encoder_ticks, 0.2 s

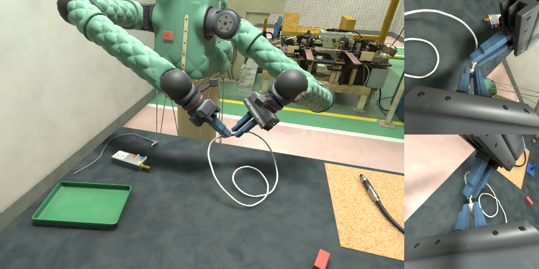R joints 102 -6 -113 78 -34 34 -96, 700 447 120, -21 69 -70, 60 65 47, 12. L joints 15 60 1 110 -82 88 -9, 676 481 120, 21 -62 -76, -59 -69 41, 11. Torso joints 607. Camera 1392 646 534, -80 -32 -51, -38 92 2
3208,1985,765,2931,1664,2430,961,12,2222,2735,2060,3294,1116,3049,1949,11,607

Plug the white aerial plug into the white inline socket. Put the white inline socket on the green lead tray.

3200,1986,772,2931,1665,2433,953,0,2231,2729,2052,3292,1112,3044,1953,0,608
